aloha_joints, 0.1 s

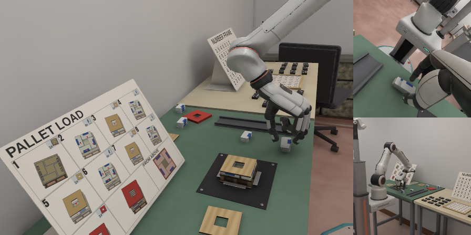R joints -12 26 104 -26 103 155, 448 89 50, 1 0 -100, -100 -4 -1, 20, tips 22 37 177, 22 96 178, 9 61 106, -14 57 94, -30 56 85. Torso joints 479. Base. Camera 419 872 483, 41 -81 -42, -90 -42 -9
[-0.218, 0.460, 1.816, -0.459, 1.806, 2.705, 0.15, 0.022, 0.037, 0.177, 0.022, 0.096, 0.178, 0.009, 0.061, 0.106, -0.014, 0.057, 0.094, -0.030, 0.056, 0.085, 0.479, 0.000, 0.000, 0.000]

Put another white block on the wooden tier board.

[-0.217, 0.465, 1.819, -0.453, 1.793, 2.708, 0.11, 0.021, 0.041, 0.177, 0.021, 0.093, 0.178, 0.009, 0.062, 0.106, -0.014, 0.057, 0.094, -0.030, 0.056, 0.084, 0.479, 0.000, 0.000, 0.000]
